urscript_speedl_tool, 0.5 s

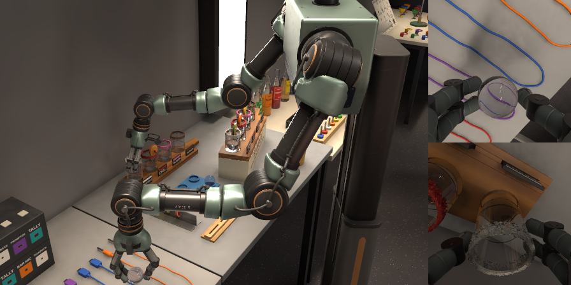R -291 878 1441, -24 97 1, -4 0 -100, 52, tips 0 -34 145, 12 35 147, -12 34 147. L -197 859 867, 0 100 -1, 100 0 -3, 36, tips 0 26 146, 12 -27 147, -12 -26 146. Base. Camera 970, 0 48 88, 100 0 0

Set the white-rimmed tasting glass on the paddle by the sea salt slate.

speedl(in_tool([0.005, -0.001, 0.027, 0.00, 0.01, 0.00]), a=5) # right
rq_move(180) # right
set_thumb([0.000, 0.000, 0.000]) # right
set_index([0.000, 0.000, 0.000]) # right
set_middle([0.000, 0.000, 0.000]) # right
speedl(in_tool([0.000, 0.000, 0.000, 0.00, 0.00, 0.00]), a=5) # left
rq_move(213) # left
set_thumb([0.000, 0.000, 0.000]) # left
set_index([0.000, 0.000, 0.000]) # left
set_middle([0.000, 0.000, 0.000]) # left
set_base([0.000, 0.000, 0.000])
